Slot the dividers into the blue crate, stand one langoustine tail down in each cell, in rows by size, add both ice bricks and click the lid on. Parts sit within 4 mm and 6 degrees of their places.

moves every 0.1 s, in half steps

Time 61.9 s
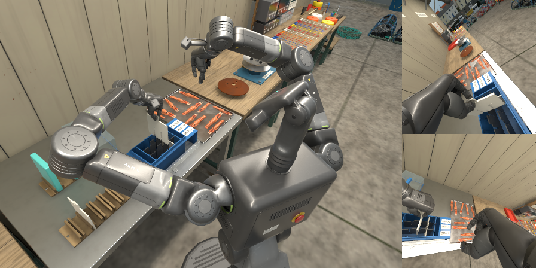C543 R506613445501600500459500591019t515523624i515571625m507544575r490540566l479539559e589592439 L466659440505600507449509415000t515463624i517449625m506455563r490457556l478458551e435608342

L505502502495496503500
L508510503493494504500
L508522503495494503500
L506528499
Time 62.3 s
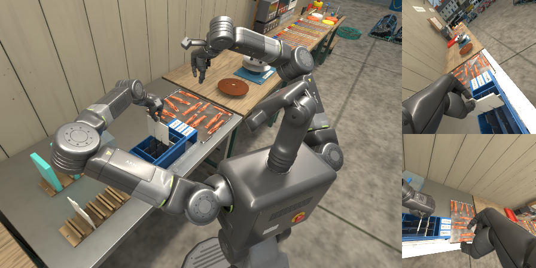C543 R506613445501600500459500591019t515523624i515571625m507544575r490540566l479539559e589592439 L467661441503600504451505413000t515463624i517449625m506455563r490457556l478458551e436606344

L504520498
hold
hold
hold
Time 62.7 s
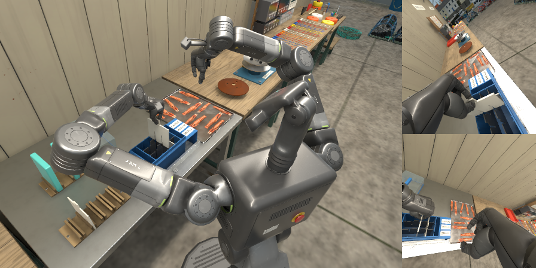C543 R506613445501600500459500591019t515523624i515571625m507544575r490540566l479539559e589592439 L467664440503600504451505413000t515463624i517449625m506455563r490457556l478458551e435607344

hold
hold
L502498499
L502502499
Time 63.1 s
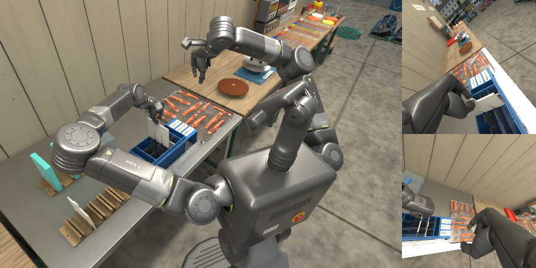C543 R506613445501600500459500591019t515523624i515571625m507544575r490540566l479539559e589592439 L467664440503600504451505413000t515463624i517449625m506455563r490457556l478458551e435607344

L502508499
L504510498
L504510498
L504510498
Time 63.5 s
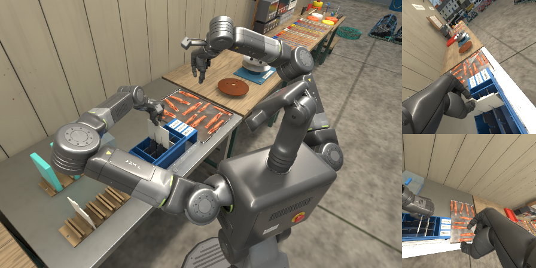C543 R506613445501600500459500591019t515523624i515571625m507544575r490540566l479539559e589592439 L467667440503600504451505413000t515463624i517449625m506455563r490457556l478458551e435608344

L503510501
L503510501498502501500
L504510498
L504506498
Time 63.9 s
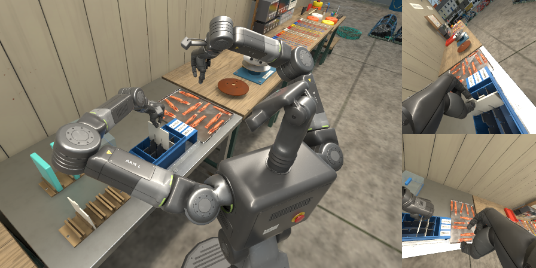C543 R506613445501600500459500591019t515523624i515571625m507544575r490540566l479539559e589592439 L467669441503600503451504413000t515463624i517449625m506455563r490457556l478458551e435609345

hold
hold
L504518498
L504542498
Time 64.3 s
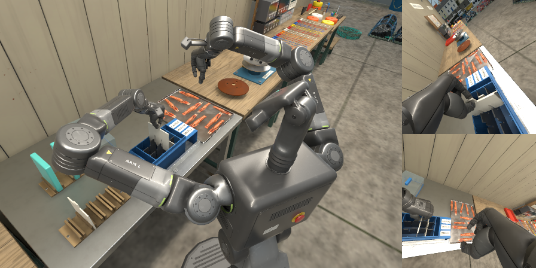C543 R506613445501600500459500591019t515523624i515571625m507544575r490540566l479539559e589591439 L467672440503600503451504413000t515463624i517449625m506455563r490457556l478458551e435609345

L502568499500498500500
L503574501
L504576498
L504568498503500501500
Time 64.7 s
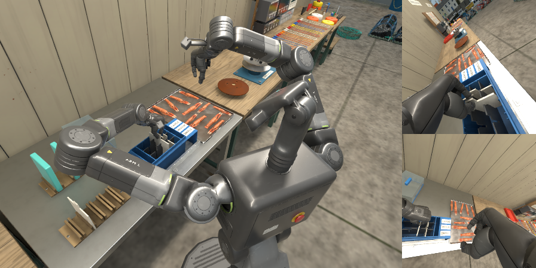C543 R506613445501600500459500591019t515523624i515571625m507544575r490540566l479539559e589592439 L467687441503600503451504413000t515463624i517449625m506455563r490457556l478458551e434613348

L504554498t504487495
L504534498
L502516499
hold
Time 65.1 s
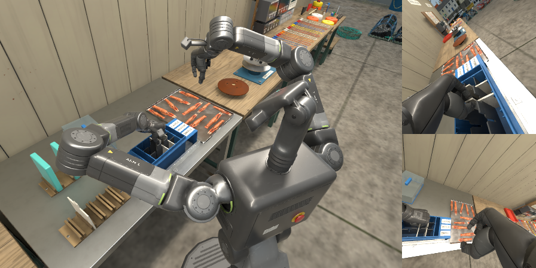C543 R506613445501600500459500591019t515523624i515571625m507544575r490540566l479539559e589591439 L467694441503600504451505413000t515463624i517449625m506455563r490457556l478458551e433616350

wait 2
Lt502493498i501506498
Lt500500501i500501500
Lt500501500i500499500
Lt500502500i500499500
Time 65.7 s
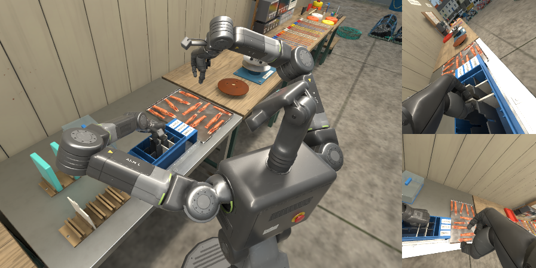C543 R506613445501600500459500591019t515523624i515571625m507544575r490540566l479539559e589591439 L467694441503600504451505413000t515464624i517448625m506455563r490457556l478458551e433617350

Li500498499
Lt501502499i500497499
Lt500508500i498489500m500502503r500502504l500501503
Lm500501503r500501503
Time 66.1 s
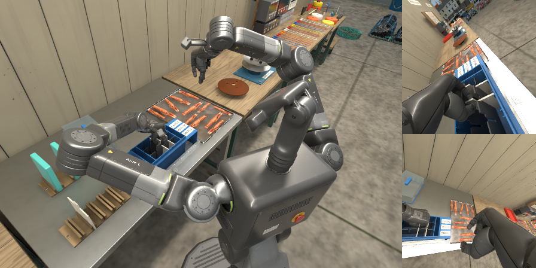C543 R506613445501600500459500591019t515523624i515571625m507544575r490540566l479539559e589592439 L467694441503600504451505413006t515469624i516441625m506456564r490458558l478459552e433617350

Lt500504501i499492501m500501507r500502507l501502506
Lm500499505r500501504
L501484497t500499500i500498500m500500503r500500504l500500503
L499462494m500500502r500500502l500500502
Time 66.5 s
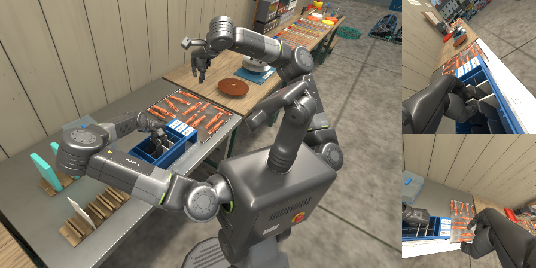C543 R506613445501600500459500591019t515523624i515571625m507544575r490540566l479539559e589592439 L467694441503600504451505413011t515471625i515436625m507456570r490459563l479461557e433616350

L487450475498500501500m500500502r500500502l500500502
L466454447m500500502
L448466425498502501500m500500502r500501502
L439478412498504501500m500500502
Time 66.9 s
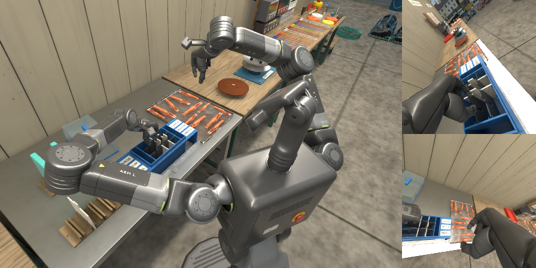C543 R506613445501600500459500591019t515523624i515571625m507544575r490540566l479539559e589591439 L459684429502600503451504413011t515471624i515435625m507456572r490459565l478461559e431617337

L437486411498504501500
L438490410498504501500m500500502
L438490410498504501500
L438490408496506502500
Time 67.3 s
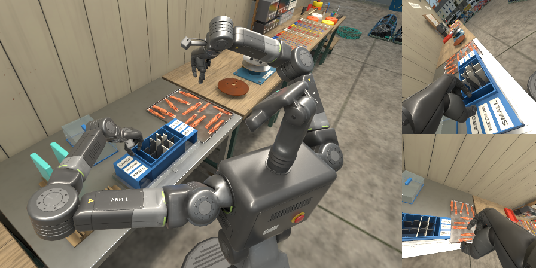C543 R506613445501600500459500591019t515523624i515571625m507544575r490540566l479539559e589592439 L446683411502600503449504414011t515471624i515435625m507456574r490460566l478461559e430628316

L436490409
L436490409496504502500
L436490409498504501500
L437490411498506501500
